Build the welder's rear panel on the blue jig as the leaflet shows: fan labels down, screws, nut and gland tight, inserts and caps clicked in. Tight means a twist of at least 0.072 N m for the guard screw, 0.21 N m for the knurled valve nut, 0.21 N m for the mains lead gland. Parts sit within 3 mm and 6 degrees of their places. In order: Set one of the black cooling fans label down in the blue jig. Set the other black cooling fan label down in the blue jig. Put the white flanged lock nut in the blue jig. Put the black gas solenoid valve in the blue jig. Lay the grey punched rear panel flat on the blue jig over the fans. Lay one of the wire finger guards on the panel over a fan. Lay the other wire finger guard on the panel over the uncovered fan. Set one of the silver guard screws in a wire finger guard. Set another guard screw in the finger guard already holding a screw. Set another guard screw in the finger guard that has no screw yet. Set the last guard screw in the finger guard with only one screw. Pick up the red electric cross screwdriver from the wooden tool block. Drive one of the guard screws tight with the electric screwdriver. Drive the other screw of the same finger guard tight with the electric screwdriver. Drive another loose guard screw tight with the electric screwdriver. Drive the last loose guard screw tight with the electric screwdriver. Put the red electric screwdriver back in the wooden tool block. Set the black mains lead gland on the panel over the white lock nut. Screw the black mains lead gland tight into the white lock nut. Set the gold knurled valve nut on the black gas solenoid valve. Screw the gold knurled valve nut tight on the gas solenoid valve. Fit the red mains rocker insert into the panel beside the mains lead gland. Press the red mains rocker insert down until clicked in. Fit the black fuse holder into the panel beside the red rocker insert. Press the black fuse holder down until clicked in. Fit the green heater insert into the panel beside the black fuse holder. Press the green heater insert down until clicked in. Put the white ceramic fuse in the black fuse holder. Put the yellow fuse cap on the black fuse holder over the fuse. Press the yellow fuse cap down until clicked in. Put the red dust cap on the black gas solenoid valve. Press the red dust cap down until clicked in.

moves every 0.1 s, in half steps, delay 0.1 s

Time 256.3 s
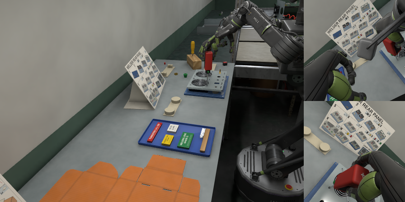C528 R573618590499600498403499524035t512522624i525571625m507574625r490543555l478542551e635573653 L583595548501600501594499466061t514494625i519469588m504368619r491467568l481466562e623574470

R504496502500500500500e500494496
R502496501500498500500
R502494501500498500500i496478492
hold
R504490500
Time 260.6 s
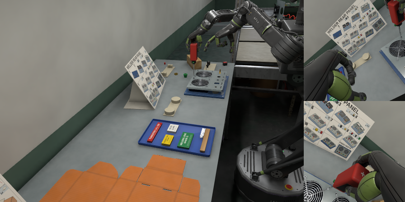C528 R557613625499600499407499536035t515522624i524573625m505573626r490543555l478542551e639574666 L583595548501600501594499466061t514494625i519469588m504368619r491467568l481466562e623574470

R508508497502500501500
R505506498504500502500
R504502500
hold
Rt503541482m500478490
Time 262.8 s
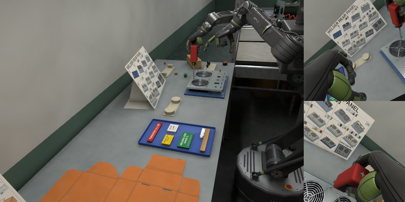C528 R557616624498600499407498538035t514522624i524572625m505573625r490543555l478542551e639575666 L583595548501600501594499466061t514494625i519469588m504368619r491467568l481466562e623574470

hold
R504498502
hold
hold
hold
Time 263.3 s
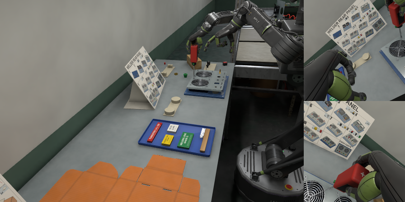C528 R557616624498600498408499539035t514522624i524572625m505573625r490543555l478542551e639575666 L583595548501600501594499466061t514494625i519469588m504368619r491467568l481466562e623574470

R504496502
R504498502
R504500502
R504502500
hold
R504500502
R502502501t505542482m500478491
R502504501
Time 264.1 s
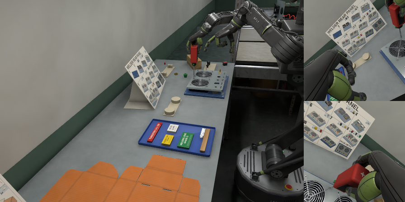C528 R557617624498600498408499539035t514522624i524572625m505573625r490543555l478542551e639575666 L583595548501600501594499466061t514494625i519469588m504368619r491467568l481466562e623574470

R504506502
R504506502
hold
hold
R504508502
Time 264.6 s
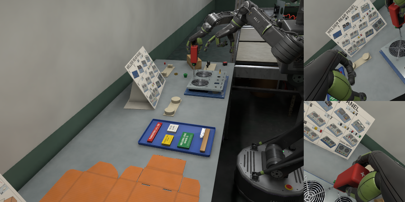C528 R557617624498600498408498539035t514522624i524572625m506573625r490543555l478542551e639576666 L583595548501600501594500466061t514494625i519469588m504368619r491467568l481466562e623574470

hold
hold
hold
hold
Rt506542482
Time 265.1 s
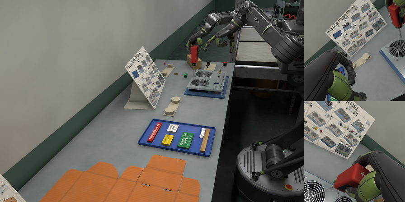C528 R557617624498600498408498539035t514522624i524572625m506573625r490543555l478542551e639576666 L583595548501600501594500466061t514494625i519469588m504368619r491467568l481466562e623574470

hold
hold
hold
R504508502
hold
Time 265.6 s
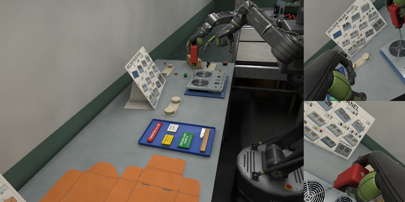C528 R557617624498600498408498539035t514522624i524572625m506573625r490543555l478542551e639576666 L583595548501600501594499466061t514494625i519469588m504368619r491467568l481466562e623574470

hold
hold
hold
hold
hold
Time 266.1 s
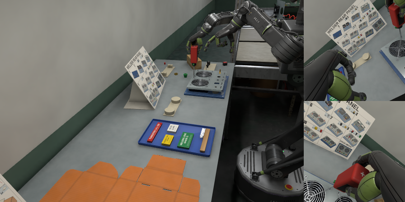C528 R557617624498600498408498539035t514522624i524572625m506573625r490543555l478542551e639576666 L583595548501600501594500466061t514494625i519469588m504368619r491467568l481466562e623574470

R504508502
hold
hold
hold
Rt507542482
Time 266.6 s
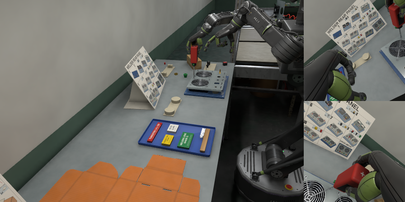C528 R557617624498600498408498539035t514522624i524572625m506573625r490543555l478542551e639576666 L583595548501600501594500466061t514494625i519469588m504368619r491467568l481466562e623574470

hold
hold
R504508502
hold
hold
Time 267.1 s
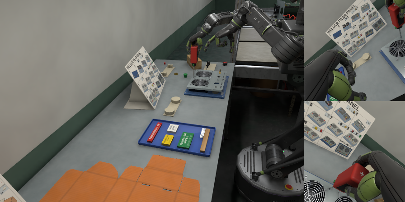C528 R557617624498600498408499539035t516522624i524572625m506572625r490543555l478542551e639576666 L583595548501600501594500466061t514494625i519469588m504368619r491467568l481466562e623574470

hold
hold
hold
hold
R504508502
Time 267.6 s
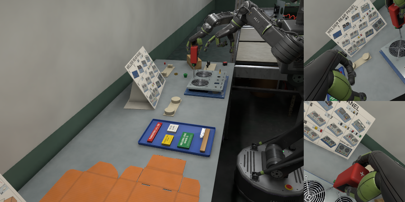C528 R557617624498600498408499539035t516522624i524572625m506572625r490543555l478542551e639576666 L583595548501600501594500466061t514494625i519469588m504368619r491467568l481466562e623574470

hold
hold
hold
hold
Rt504542482m499479492
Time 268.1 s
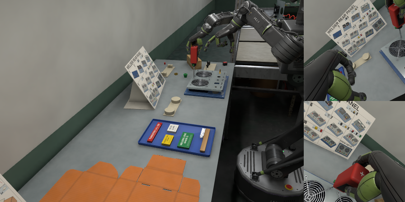C528 R557618624498600498408499539035t516522624i524572625m506572625r490543555l478542551e639576666 L583595548501600501594500466061t514494625i519469588m504368619r491467568l481466562e623574470

hold
R504508502
hold
hold
hold
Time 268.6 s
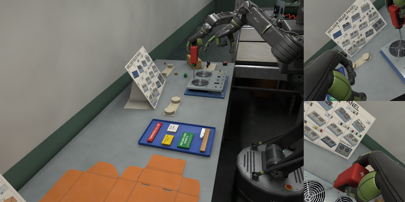C528 R557618624498600498408499539035t516522624i524572625m505572625r490543555l478542551e639576666 L583595548501600501594500466061t514494625i519469588m504368619r491467568l481466562e623574470

hold
R503508503
hold
hold
R504508502
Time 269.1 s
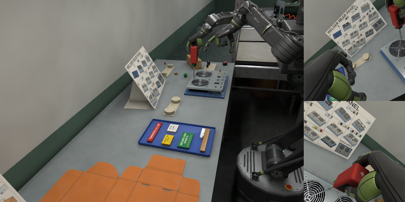C528 R557618624498600498408499539035t515522624i524572625m505572625r490543555l478542551e639576666 L583595548501600501594500466061t514494625i519469588m504368619r491467568l481466562e623574470

hold
hold
hold
hold
hold
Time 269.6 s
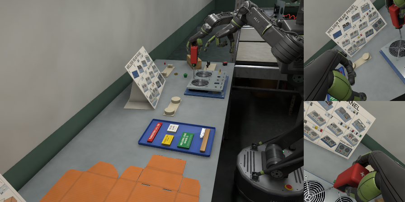C528 R557618624498600498408499538035t515522624i524572625m505572625r490543555l478542551e639576666 L583595548501600501594499466061t514494625i519469588m504368619r491467568l481466562e623574470

hold
hold
hold
R504508502
hold
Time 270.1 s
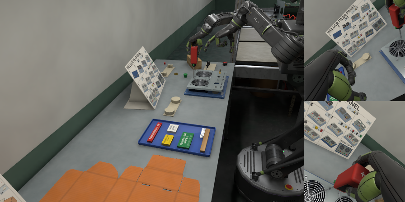C528 R557618624498600498408499538035t513522623i524572625m505573625r490543555l478542551e639576666 L583595548501600501594499466061t514494625i519469588m504368619r491467568l481466562e623574470

hold
hold
hold
hold
hold
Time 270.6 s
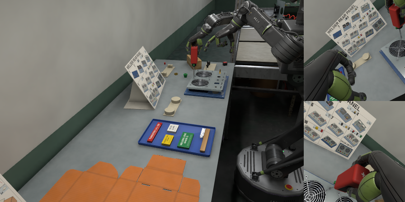C528 R557618624498600498407498538035t510522623i524571625m506573625r490543555l478542551e639576666 L583595548501600501594500466061t514494625i519469588m504368619r491467568l481466562e623574470

Rt511542482
hold
hold
Rt512543482i496478493m499477491
hold
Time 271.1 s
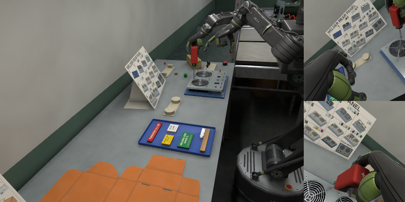C528 R557618624497600498407498538035t510522623i525571625m506573625r490543555l478542551e639576667 L583595548501600501594500466061t514494625i519469588m504368619r491467568l481466562e623574470

hold
Rt513543482
hold
hold
hold
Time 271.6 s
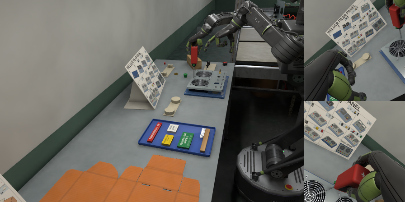C528 R557618624497600498407498537035t511522623i523571625m506573625r490543555l478542551e639576667 L583595548501600501594500466061t514494625i519469588m504368619r491467568l481466562e623574470

hold
Rt514543481
hold
hold
hold
